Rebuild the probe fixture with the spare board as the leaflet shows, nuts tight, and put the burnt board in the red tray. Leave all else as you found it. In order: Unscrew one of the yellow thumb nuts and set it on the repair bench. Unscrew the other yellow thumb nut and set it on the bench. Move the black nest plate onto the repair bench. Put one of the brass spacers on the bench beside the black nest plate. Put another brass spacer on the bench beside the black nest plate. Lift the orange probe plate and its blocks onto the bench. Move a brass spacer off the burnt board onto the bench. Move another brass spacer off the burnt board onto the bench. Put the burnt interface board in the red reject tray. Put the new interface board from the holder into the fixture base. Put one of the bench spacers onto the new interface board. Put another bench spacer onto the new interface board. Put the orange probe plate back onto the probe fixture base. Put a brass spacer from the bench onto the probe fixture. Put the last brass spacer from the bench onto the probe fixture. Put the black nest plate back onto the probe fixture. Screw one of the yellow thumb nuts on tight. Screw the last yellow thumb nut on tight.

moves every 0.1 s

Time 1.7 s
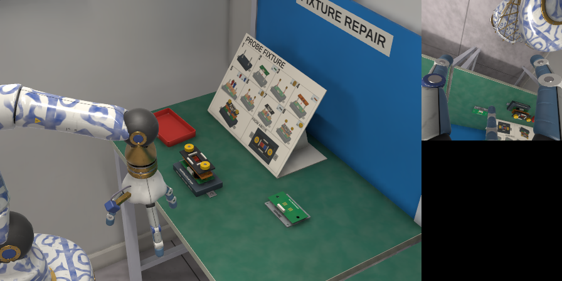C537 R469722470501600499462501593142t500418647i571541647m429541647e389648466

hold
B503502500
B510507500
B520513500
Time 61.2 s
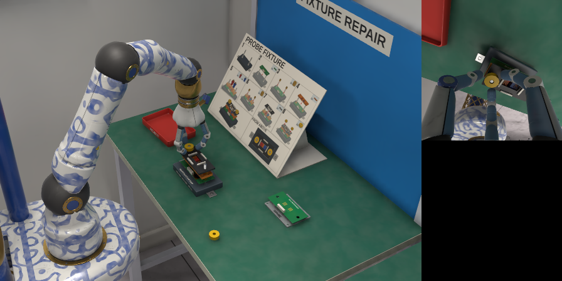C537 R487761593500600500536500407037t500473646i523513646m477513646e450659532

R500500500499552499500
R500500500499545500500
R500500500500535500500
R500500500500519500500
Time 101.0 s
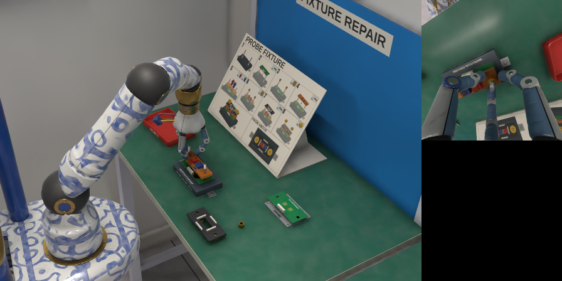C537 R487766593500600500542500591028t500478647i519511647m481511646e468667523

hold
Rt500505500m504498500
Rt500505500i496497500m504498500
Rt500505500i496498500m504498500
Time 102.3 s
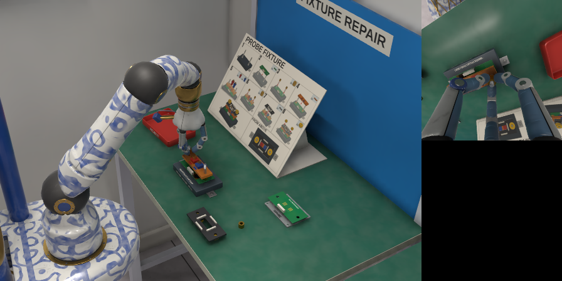C537 R487764593500600500542500591011t500487646i512506646m488507646e466666522

R500477500
R500477500t500507497i491496495m508495495
R503479496500499500500t500508497i490495495m510494495
R507482489500496500500t500506497i493497496m507495496
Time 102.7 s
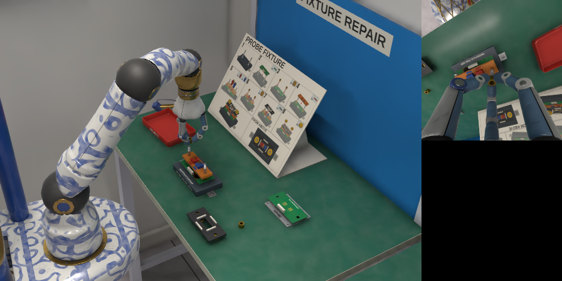C537 R487753592500600500542500591010t500487646i511506646m488507646e463663520

R511489480500490500500i493497497e499497483
R516498472500484500500
R522506464500479500500i492496496
R526509458500475500500t500507497i491495495m509494495
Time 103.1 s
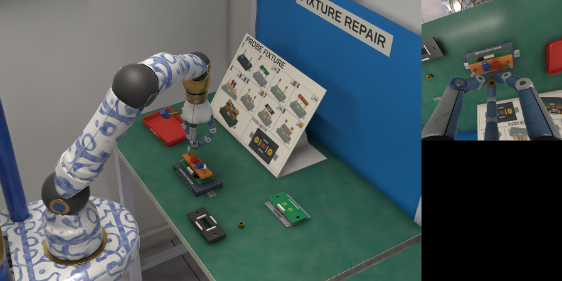C537 R495752580500600500520499598011t500488646i511507646m488507646e463662510

R527512454500472500500i490495495m510494495
R527516454500471500500t500508496m511494494e512511466
R526521456500471500500
R524525459500473500500i490495495
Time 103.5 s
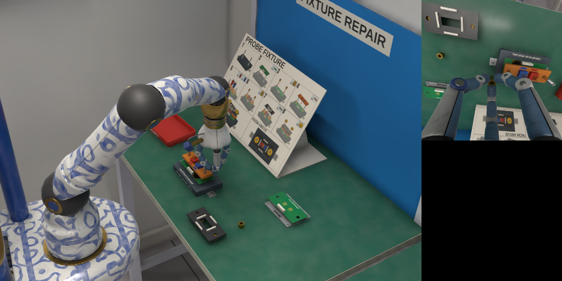C537 R507759561500600501477499597010t500488646i511507646m488507646e468666496

R520527466499476500500
R515528474499481499500
R509528484500488499500
R504528492
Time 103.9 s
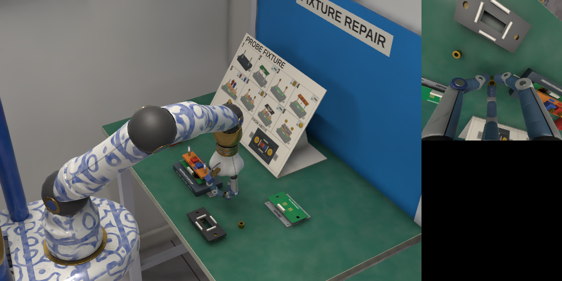C537 R514771549500600500451499587010t500488646i511507646m488507646e473673488

R501526498e512512500
R500519500
R499511500
Rt500506498i491496496m509494495
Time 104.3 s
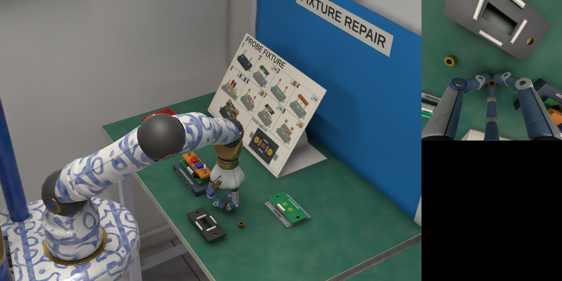C537 R514780548500600500450500587010t500488646i511507646m488507646e477677488

Rt500505498i493497497m508495496
hold
hold
Rt500503499i496498498m504498498
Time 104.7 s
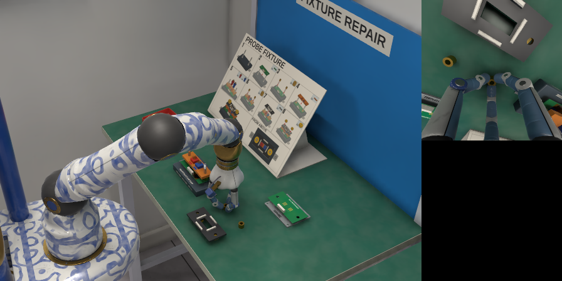C537 R514780548500600500450500587011t500487646i511507646m487507646e477677488

Rt500501500i499500500m501500500
Rt500499500i501500500m499500500
Rt500498500i502501500m499501500
Rt500498499m498501499
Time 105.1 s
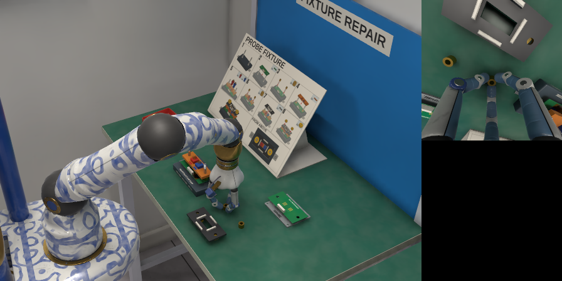C537 R514780548500600500450500587014t500485647i513507647m486508647e477677488

Rt500497500i502502500m498501500
Rt500491500i507504500m493504500
Rt500486500i512507500m489507500
Rt500483500i515509500m485509500
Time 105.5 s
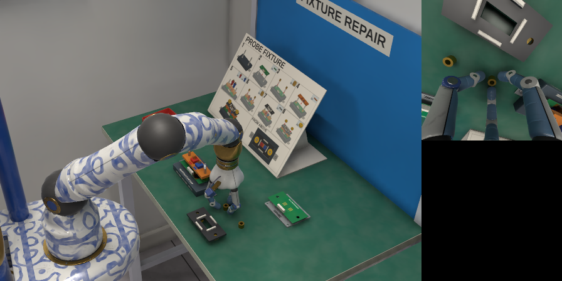C537 R514780548500600500450500587033t500475647i520512647m478512646e477677488

Rt500486500i514508500m487507500
Rt500491500i509505500
Rm496502500
hold
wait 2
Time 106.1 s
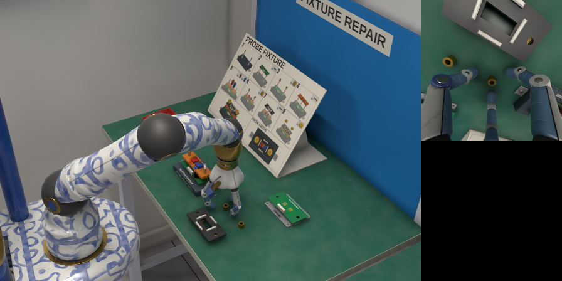C537 R514780548500600500450500587058t500463647i532519647m468518647e477677488

hold
R501496500
R500491500
R500483500
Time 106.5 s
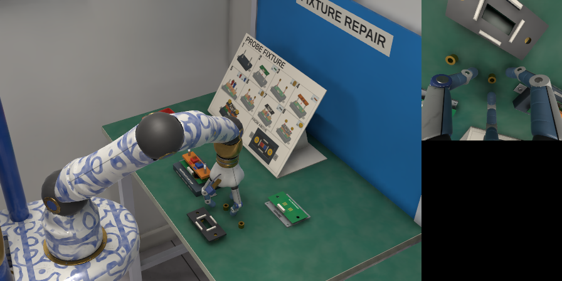C537 R514778548500600500450500587058t500463647i532519647m468518647e476676488

R500475500
R499470502
R496469506
R492471514
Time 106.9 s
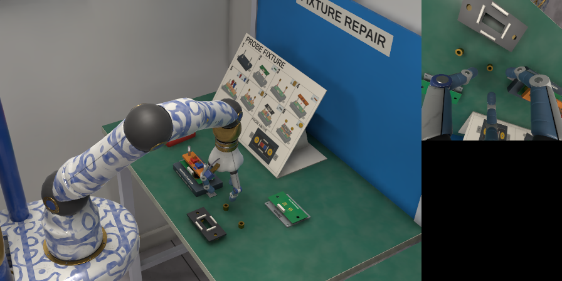C537 R513764550500600500451500587058t500463647i532519647m468518647e471671488

R487475523
R481480531e498494516
R477482538
R477487537
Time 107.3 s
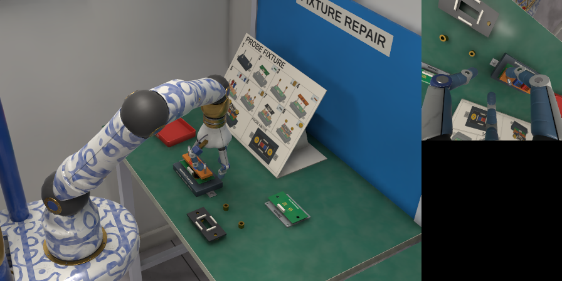C537 R504755564500600500450500587058t500463647i532519647m468518647e469667495

R479494534
R485506524
R491517514
R496524507
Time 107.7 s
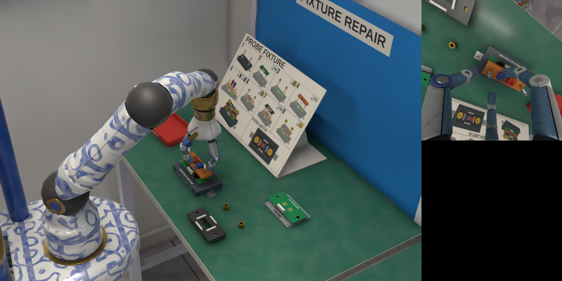C537 R498760574500600500450500587058t500463647i532519647m468518647e470667503

R498527502500500500500
R499525500e511511503
R499519500
R500510500
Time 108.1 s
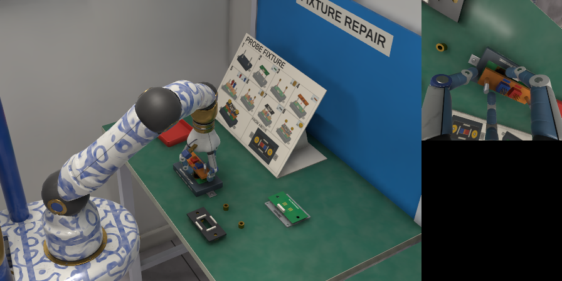C537 R498769574500600500450500587058t500463647i532519647m468518647e475671504

R500504500
hold
hold
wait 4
Rt500505500i496497500m505498500
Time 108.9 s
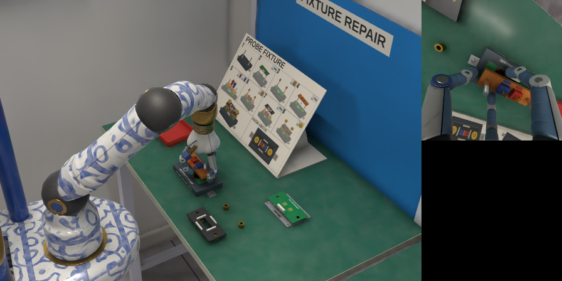C537 R498770574500600500450500587058t500463647i532519647m468518647e475672505

hold
Rt500505500i496497500
Rt500505500i496498500m504497500
Rt500505500i496498500m504497500
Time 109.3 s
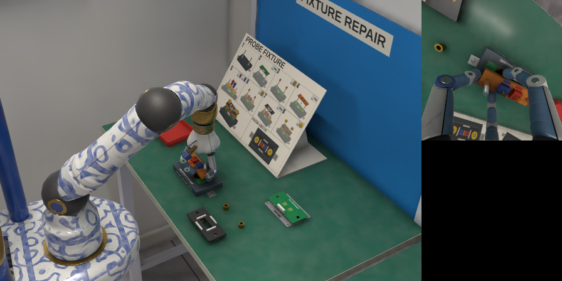C537 R498770574500600500450500587045t500470647i527515647m473515647e475672505

Rt500505500i496498500m504497500
Rt500505500i496498500m504498500
Rt500499500i498499500m501500500
Rt500504498i495497498m505497498
Rt500508497i491495496m510494496
Rt500511496i487493494m513492494
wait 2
Ri488494496
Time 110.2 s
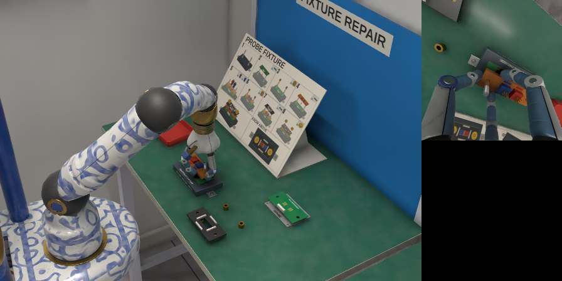C537 R498770574500600500450500587037t500474646i524513646m476513646e475672505

hold
Rm512494496
hold
R500496500
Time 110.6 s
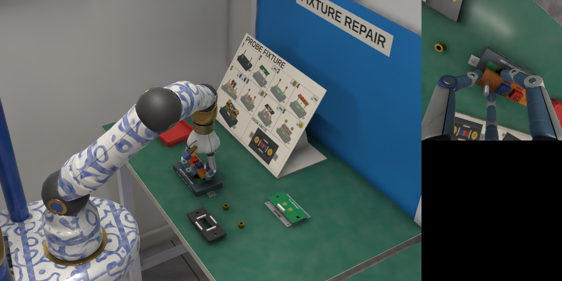C537 R498770574500600500450500587037t500474646i524513646m476513646e475672505

R500491500
R500485499
R501481500
R501478500
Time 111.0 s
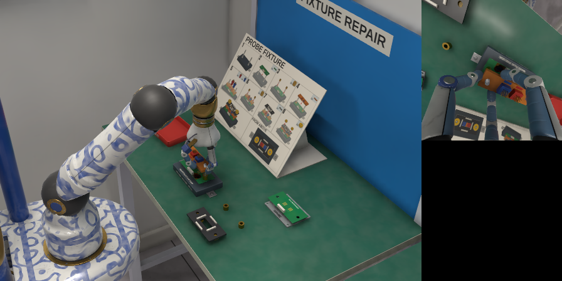C537 R498763574500600500450500587037t500474646i524513646m476513647e472669504

R500477500
R501476498
R503476496
R507481489
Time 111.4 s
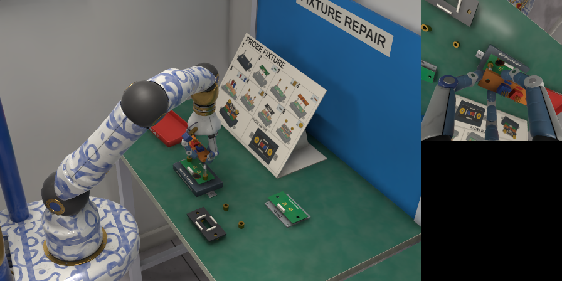C537 R499753572500600500450500587037t500474646i524513646m476513647e468666502

R512490480
R518498470e500502479
R523503462
R526508457
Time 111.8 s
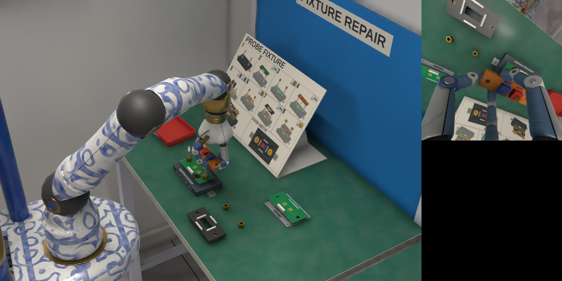C537 R506752561500600500450500587037t500474646i524513646m476513647e467666493

R527514455
R527520455500499500500m513494494
R525525458
R522527463e508516480
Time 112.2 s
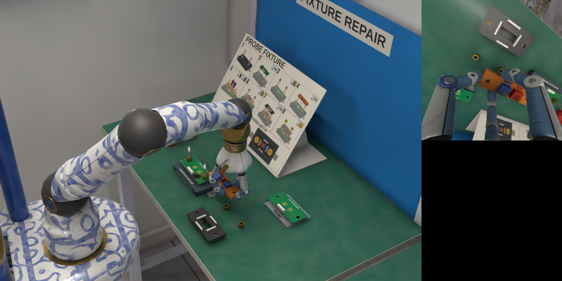C537 R519762539499600500449499586037t500474646i524513646m477513646e469671483

R518526470e509516484
R513527478e509514489
R506528489
R502526496
